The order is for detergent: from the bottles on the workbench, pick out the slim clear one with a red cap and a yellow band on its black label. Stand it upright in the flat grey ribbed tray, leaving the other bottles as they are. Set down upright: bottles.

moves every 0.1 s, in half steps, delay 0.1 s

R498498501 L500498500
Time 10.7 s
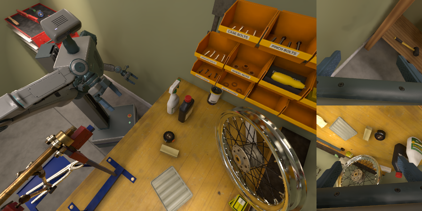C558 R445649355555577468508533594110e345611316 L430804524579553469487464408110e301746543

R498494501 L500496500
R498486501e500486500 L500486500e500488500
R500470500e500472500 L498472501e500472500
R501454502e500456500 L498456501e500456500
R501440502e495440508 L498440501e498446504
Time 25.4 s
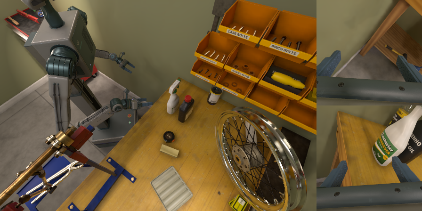C558 R479710397587538533549449429088e351707336 L429763524579553469488464408110e301704543

R602470613517506515500
R605472610517508515500
R607472607517508515500
R612474599517510515500
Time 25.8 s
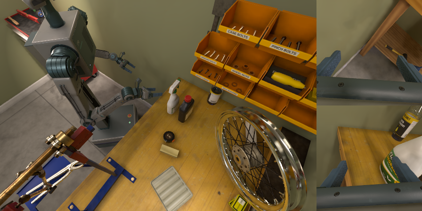C558 R498706417584542533550462422088e375729384 L430763524579553469488464408110e301704543

R616478594517510515500
R623480582516512513500
R629484574516514513500
R635488558517518511500
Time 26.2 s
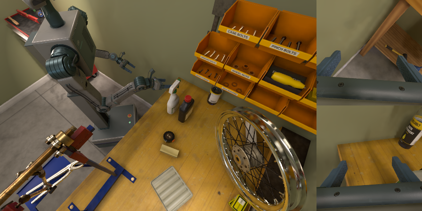C558 R517703430583546532547473416088e395727407 L430763524579553469488464408110e301704543

R640492540515524509500
R641494515516532506500
R640498492515540505500
R629500471514546500500
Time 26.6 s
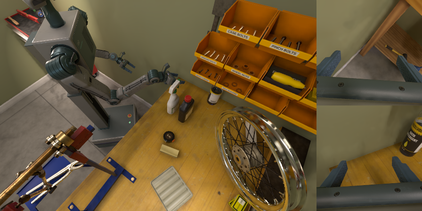C558 R539703436585547524535483408088e413720415 L430763524579553469488464408110e301704543

R614504455513550498500
R594506443511552495500
R578508437512552492500
R566512436510552489500
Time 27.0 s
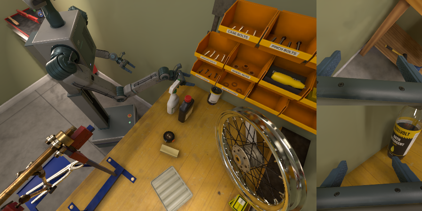C558 R556704429589545504510489401088e424714416 L430763524579553469488464408110e301704543

R555514438510550486500
R546514442509546485500 L499498498
R536516448509540485500
R527514454507534486500
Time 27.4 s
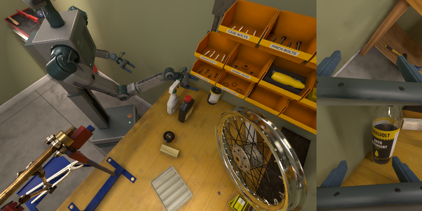C558 R564706420590539483484494401088e429711417 L430763524579553469488464408110e301704543

R522516460507528488500
R516514466506524491500
R511510474505518492500
hold
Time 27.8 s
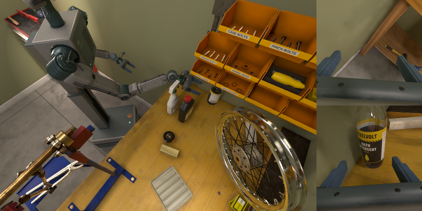C558 R567709415589535472470499405088e431710416 L430763524579553469488464408110e301704543

hold
R499498496
hold
hold
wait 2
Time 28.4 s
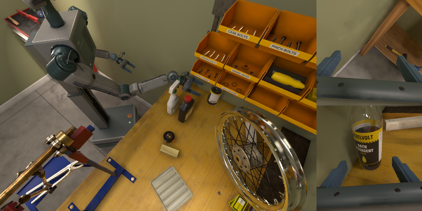C558 R568709414589534470468500405088e432710416 L430763524579553469488464408110e301704543

R497498495
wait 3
R498498497
hold
hold
R510498493
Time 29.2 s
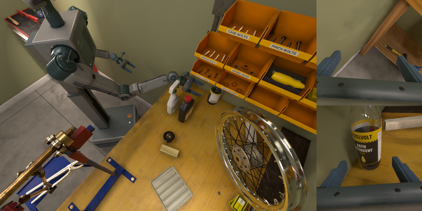C558 R568709414589534470468500405088e432710416 L430763524579553469488464408110e301704543

R524500489500502500500
R543500482
R555502478
R567502475
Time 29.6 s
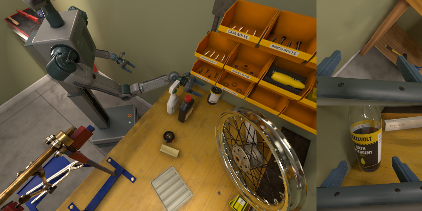C558 R572710412589534469467499405088e436707414 L430763524579553469487464408110e301704543

R571502473502500499500
R568502472
R563500476
R555500478
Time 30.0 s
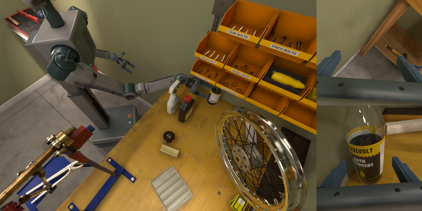C558 R583711408589534469467500406088e446699411 L430763524579553469488464408110e301704543

R547500481
R538500485
R527498487
R516498492
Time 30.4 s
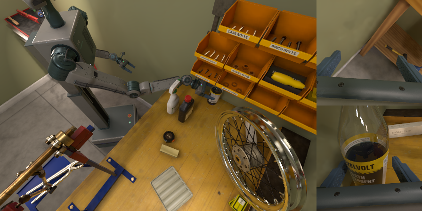C558 R591711405589534469467500406088e453693409 L430763524579553469488464408110e301704543

hold
hold
R499496498
hold
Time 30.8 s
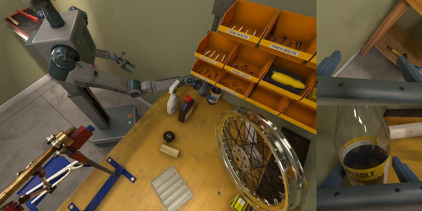C558 R592711405589534469467500405088e454691408 L430763524579553469488464408110e301704543

hold
R499496498500500500477
hold
hold
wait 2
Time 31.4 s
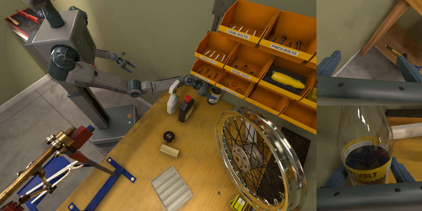C558 R593711405589534469467500405072e454691409 L430763524579553469488464408110e301704543

hold
hold
hold
R493488500500500500495
R487478502
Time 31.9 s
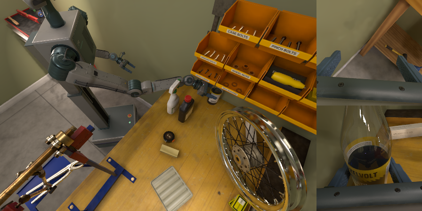C558 R593711405589534469467500405069e454691409 L430763524579553469488464408110e301704543

R479472504
R476466506
R477472505
R483478504
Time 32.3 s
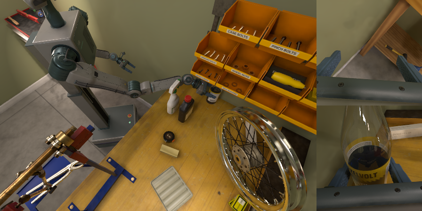C558 R590708406589535469467500405068e451694409 L430763524579553469488464408110e301704543

R491484501
hold
hold
hold
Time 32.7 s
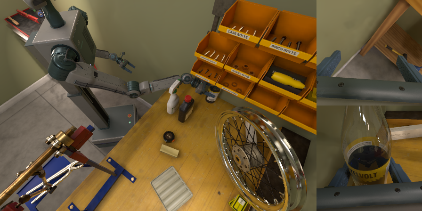C558 R589707406589534469467500405068e451695409 L430763524579553469488464408110e301704543

hold
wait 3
R496492501
hold
hold
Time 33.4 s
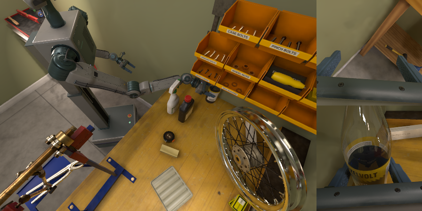C558 R589707406589534469467500405068e451695409 L430763524579553469488464408110e301704543

hold
hold
R486492497498506497500
R476492496498512494500
R464490492496520491500
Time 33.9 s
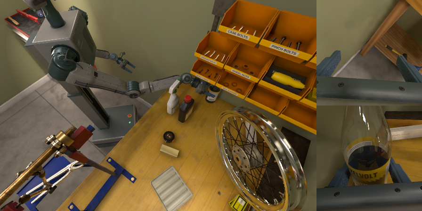C558 R588707406588533467465500406068e450696410 L430763524579553469488464408110e301704543

R456488491495526489500
R453488483493532490500
R455488475495536492500
R459492467496540493500
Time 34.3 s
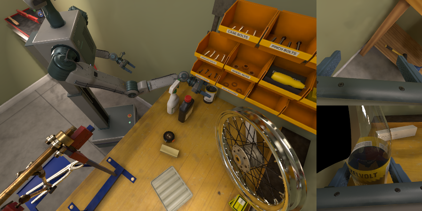C558 R582706404584528453451499413068e446698414 L430763524579553469488464408110e301704543

R462492463498540494500
R458490465502538489500
R449488473509530485500
R439488494519518481500
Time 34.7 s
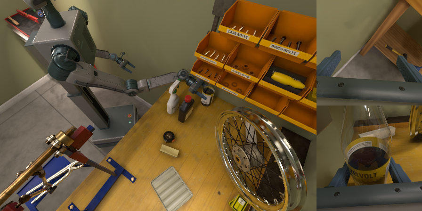C558 R576706399574525437435502424068e446698416 L430763524579553469488464408110e301704543

R430490517526504481500
R430494539527490487500
R434498552526478493500
R443500559521470499500
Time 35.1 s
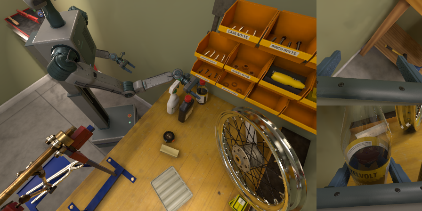C558 R567705402575527440435516426068e439704418 L430763524579553469488464408110e301704543

R448498563517464501500
R453494559513462501500
R454490558512460500500
R456486557509460499500
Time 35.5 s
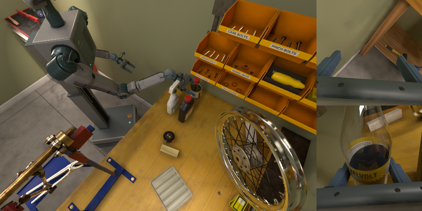C558 R558706412586534461452524416068e425713421 L430763524579553469488464408110e301704543

R456484557506460498500
R457482554501460497500
R458482553498458497500
R461486549495456496500
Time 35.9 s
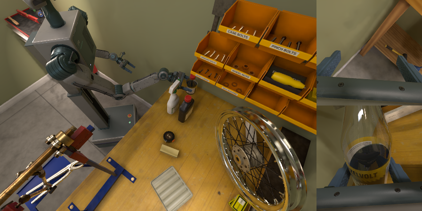C558 R552704421592534481471526408068e417717421 L430763524579553469488464408110e301704543

R462486548495456496500
R466488546492456495500
R466492546490456495500
R466494543487454494500
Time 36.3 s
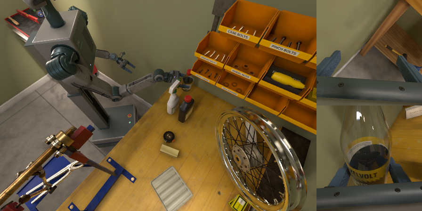C558 R546703429595532502494523403068e411720420 L430763524579553469488464408110e301704543

R465498542486454493500
R463498538483454492500
R459500536482454490500
R450500530481454489500
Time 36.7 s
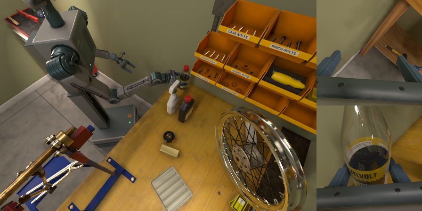C558 R541703436593530522518515403068e407722416 L430763524579553469488464408110e301704543

R438500521481456489500
R412498500481466489500
R387492476481478493500
R374488449486496497500
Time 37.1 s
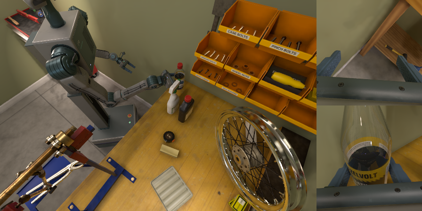C558 R529704437588529537537503407068e399726410 L430763524579553469488464408110e301704543

R370482425491512501500
R378480405496528505500
R386480391497538507500
R397478378499544506500
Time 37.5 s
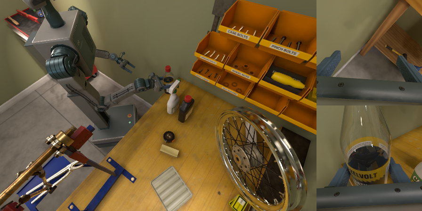C558 R510702424591532527528500404068e382729404 L430763524579553469487464408110e301704543

R404478371499546506500
R415478362499548503500
R424480354499550503500
R442482345500550500500
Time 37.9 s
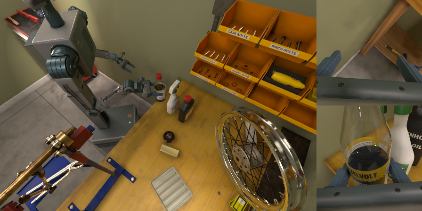C558 R498699407593535507507500400068e373729397 L430763524579553469487464408110e301704543

R457482339500548500500
R477482336499548498500
R493480335499546498500
R507478335498546497500
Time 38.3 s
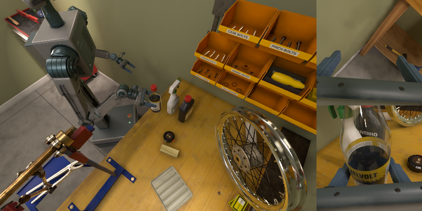C558 R491697383592536483482500402068e368726372 L430763524579553469487464408110e301704543

R515474335498546497500
R522474335498546494500
R525476336498544494500
R527480337498544497500
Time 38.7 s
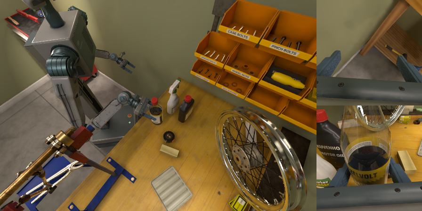C558 R494694355585534460457501410068e375712338 L430763524579553469487464408110e301704543

R528482338498544497500
R528488338499544498500
R527492339499542498500
R527494339497542499500
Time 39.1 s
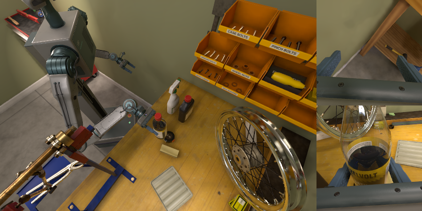C558 R499694331574534442438501421068e381697321 L430763524579553469487464408110e301704543

R524496339498540501500
R524498339498540501500
R522500340500538500500
R521502341499538498500
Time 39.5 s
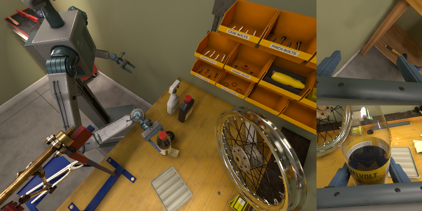C558 R503695306560534428423500436068e387688314 L430763524579553469488464408110e301704543

R517504343499536498500
R515508347497534499500
R513508355497530499500
R510514369497524499500
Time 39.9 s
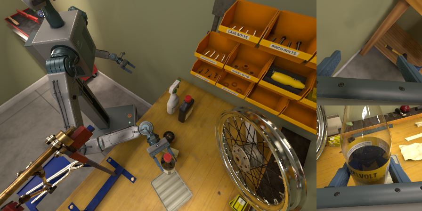C558 R507697283547534418413500450068e392685313 L430763524579553469488464408110e301704543

R508520387499520498500
R503528410500516500500
R500532431500514500500
R498534453500512500500
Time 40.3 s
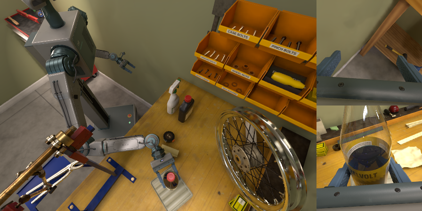C558 R509702267539534415409500459068e396686314 L430763524579553469488464408110e301704543

R497530473499510498500
R497520488
hold
hold
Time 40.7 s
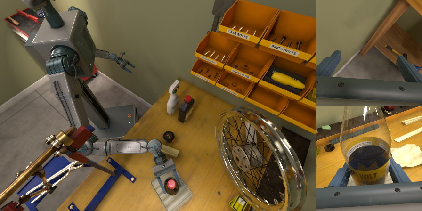C558 R509707264536534413407501462068e399689317 L430763524579553469488464408110e301704543

R496492501498502501500
R496492501
hold
hold
